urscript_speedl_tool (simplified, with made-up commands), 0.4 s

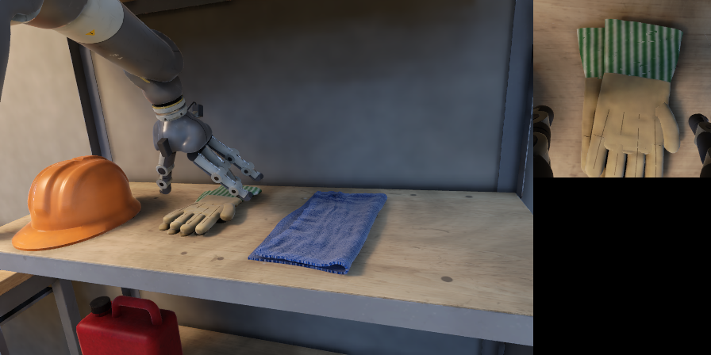R -162 235 769, 12 94 31, 93 0 -36, 152, tips 0 -93 176, 30 124 157, 0 91 178, -30 123 159. Camera 299, -2 28 96, 100 8 0

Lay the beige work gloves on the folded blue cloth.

speedl(in_tool([0.010, 0.011, 0.096, 0.00, 0.00, 0.00]), a=5)
rq_move(0)
set_thumb([0.000, 0.000, 0.000])
set_index([0.000, 0.000, 0.000])
set_middle([0.000, 0.000, 0.000])
set_ring([0.000, 0.000, 0.000])
